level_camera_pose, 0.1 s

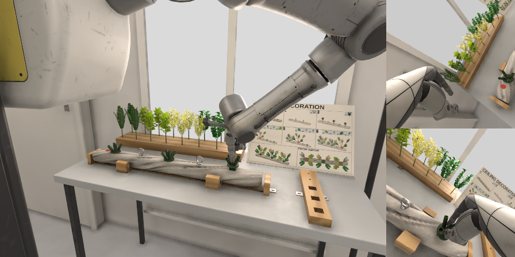R 145 329 763, 2 100 4, 34 -5 94, 0, tips 17 38 134, 18 62 136, 7 47 72, -11 46 63. L -495 107 1000, -21 97 16, -64 -1 -76, 11, tips 15 -31 134, 17 -70 135, 7 -47 80, -11 -44 71. Base. Camera 397, 0 27 96, 100 0 0
R536582441502600504534495594000t500500500i500500500m500500500r500500500 L376527500479597516436499424011t500500500i500500500m500500500r500500500 B500500500

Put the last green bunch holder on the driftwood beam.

R536585441502600504534495594000t500505499i500494498 Li499500500
